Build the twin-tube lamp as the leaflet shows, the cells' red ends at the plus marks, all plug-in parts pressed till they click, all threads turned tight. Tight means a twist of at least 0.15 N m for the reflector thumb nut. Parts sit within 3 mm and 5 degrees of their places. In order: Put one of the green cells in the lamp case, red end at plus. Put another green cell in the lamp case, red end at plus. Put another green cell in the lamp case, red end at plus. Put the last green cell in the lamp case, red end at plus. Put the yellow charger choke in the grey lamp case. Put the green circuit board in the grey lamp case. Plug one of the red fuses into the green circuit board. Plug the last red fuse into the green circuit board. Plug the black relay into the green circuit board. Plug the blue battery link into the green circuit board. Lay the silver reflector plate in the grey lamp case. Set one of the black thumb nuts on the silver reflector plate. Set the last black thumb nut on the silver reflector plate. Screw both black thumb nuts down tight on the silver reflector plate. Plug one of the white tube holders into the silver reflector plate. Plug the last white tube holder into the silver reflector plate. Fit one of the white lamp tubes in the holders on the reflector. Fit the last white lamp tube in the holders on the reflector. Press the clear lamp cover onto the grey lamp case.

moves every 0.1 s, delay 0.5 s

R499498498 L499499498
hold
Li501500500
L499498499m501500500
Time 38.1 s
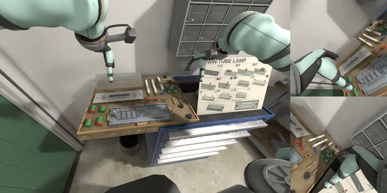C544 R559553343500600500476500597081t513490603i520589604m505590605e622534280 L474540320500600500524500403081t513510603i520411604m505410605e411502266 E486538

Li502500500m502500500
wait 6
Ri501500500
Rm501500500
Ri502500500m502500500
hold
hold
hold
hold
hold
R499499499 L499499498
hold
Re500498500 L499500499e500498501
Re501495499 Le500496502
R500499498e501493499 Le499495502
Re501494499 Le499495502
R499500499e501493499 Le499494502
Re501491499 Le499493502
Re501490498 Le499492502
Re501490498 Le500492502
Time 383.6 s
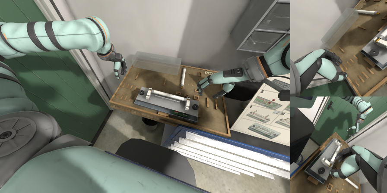C556 R558569298500600500408500540032t512517604i520562605m505562605e627513236 L472577333492597476468475408030t513482604i520439605m506439605e395527303 E518552

L538508510503518494500i500499500
L547510512504523493500t500501500
L549510512505524493500
L549510511505524494500
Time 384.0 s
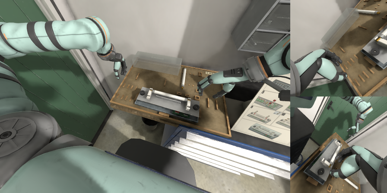C556 R558569298500600500408500540032t512517604i520562605m505562605e627513236 L472577333492597477468475409030t513482604i520439605m506439605e395528304 E518552

L549510511505524494500
L548510511505525494500
L548510511506525495500
L549510511506524496500
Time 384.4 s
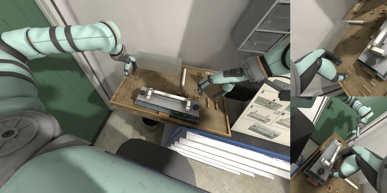C556 R558569298500600500408500540032t512517604i520562605m505562605e627513236 L489580337494598483442482421032t512483604i520438605m506438605e406537314 E518552

L549510512506524496500
L548510512506525496500
L548510511506525497500
L548510511507524497500
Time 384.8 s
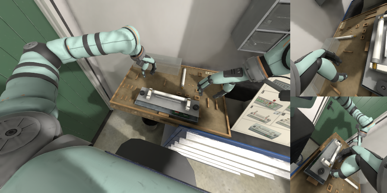C556 R558569298500600500408500540032t512517604i520562605m505562605e627513236 L510585343496599491416492447033t512483604i520438605m506438605e422548323 E518552

L548509512507524498500
L547509512507524499500
L544509510507522499500
L533509507506516499500
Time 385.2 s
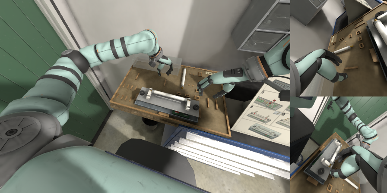C556 R558569298500600500408500540032t512517604i520562605m505562605e627513235 L532590349499600499402499482033t512483604i520438605m506438605e443556326 E518552

L520508503504510499500
L508506501503505500500
L501502500
L498500499
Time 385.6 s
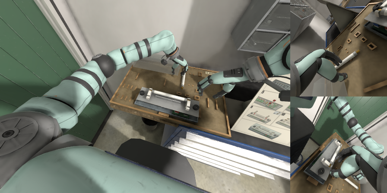C556 R558569297500600500408500540032t512517604i520562605m505562605e627513235 L553595355502600507402501518033t512483604i520438605m506438605e469558323 E518552

hold
hold
hold
hold
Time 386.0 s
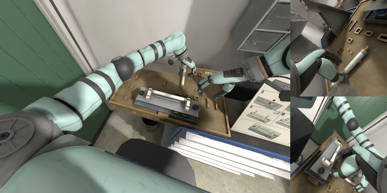C556 R558569297500600500408500540032t512517604i520562605m505562605e626513236 L561599357503599511405500531033t512483604i520438605m506438605e479557319 E518552

hold
hold
hold
hold
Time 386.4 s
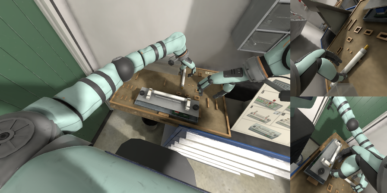C556 R558569297500600500408500540032t512517604i520562605m505562605e627513235 L561599357504599512405500531033t512483604i520438605m506438605e479558319 E518552

L497498499
L496498499
hold
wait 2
L498505499t500496500i500504500m500505500
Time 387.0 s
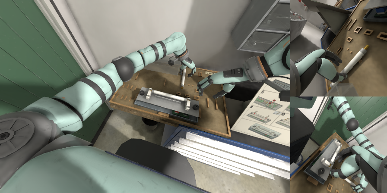C556 R558569297500600500408500540032t512517604i520562605m505562605e627513235 L561599357504599512405500531033t512483604i520438605m506438605e479558319 E518552

L497511499499500499500
L498510499t500496500i500504500
L498506499i500501500m499502499
L498502499t501493499i500503500m499503499
Lt500501500i501500500m500501500
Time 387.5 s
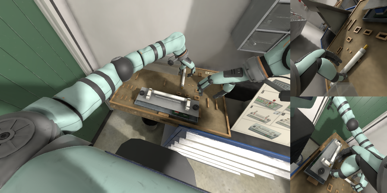C556 R558569297500600500408500540032t512517604i520562605m505562605e627513235 L561600357504599512405500531032t512483604i520438605m506438605e478558319 E518552

Lt500497500i500503500m500502500
Lt500502501i500499500m500499501
Lt500499500i500502500m500502500
Lt500496500i500505500m500505500
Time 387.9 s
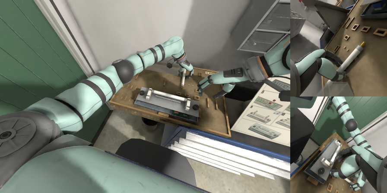C556 R558569297500600500408500540032t512517604i520562605m505562605e627513235 L560604357504599511405501531024t513479604i520442605m505443605e478560319 E518552

Li500505500
Li500505500m501500500
Lt500497501i500499500m500499500
Lt500499500i500502499m500502499
Lt500495498i499505498m499505498
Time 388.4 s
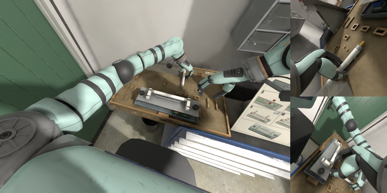C556 R558569297500600500408500540032t512517604i520562605m505562605e627513235 L560604357504599511405501531018t513476604i520445605m505446605e478560319 E518552

Lt501490496i499508498m499508497
Lt501488496
hold
Li498507498m500506498
